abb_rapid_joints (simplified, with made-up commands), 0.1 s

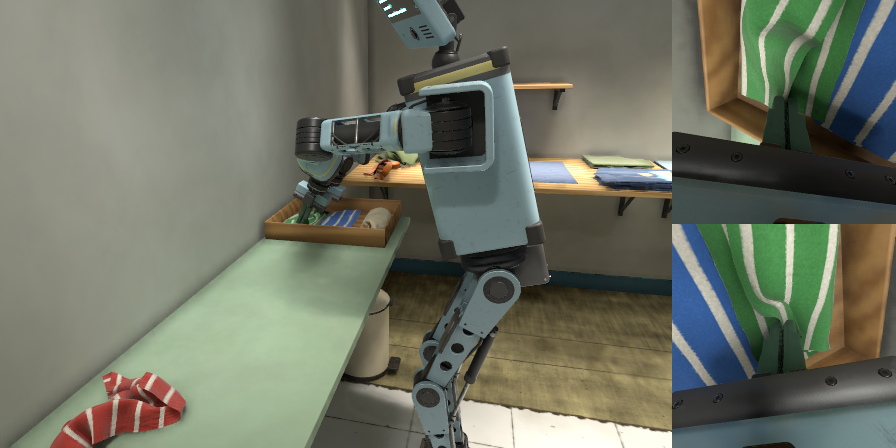R joints 90 54 -103 106 48 -56 -21, 512 -282 30, 43 1 -90, 90 -2 43, 2. L joints 100 -8 -115 75 61 -66 6, 509 -96 54, 46 0 -89, -89 1 -46, 2. Torso joints 484. Base. Camera -32 1307 548, 27 -91 -32, -96 -28 -3
T_ROB_R: MoveAbsJ [90.1,53.6,-103.4,105.5,48.3,-55.8,-20.8], v10, fine, tool0;
T_ROB_R: g_MoveTo 2.2;
T_ROB_L: MoveAbsJ [100.3,-7.9,-114.5,75.4,61.1,-65.9,5.9], v10, fine, tool0;
T_ROB_L: g_MoveTo 2.2;
Set_torso [484.3];
Set_base [0.0,0.0,0.0];

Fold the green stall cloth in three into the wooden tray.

T_ROB_R: MoveAbsJ [89.9,55.5,-103.6,106.6,48.1,-55.1,-21.5], v80, fine, tool0;
T_ROB_R: g_MoveTo 2.5;
T_ROB_L: MoveAbsJ [101.0,-8.2,-115.8,76.6,60.8,-65.6,7.9], v60, fine, tool0;
T_ROB_L: g_MoveTo 3.0;
Set_base [0.0,0.1,0.0];
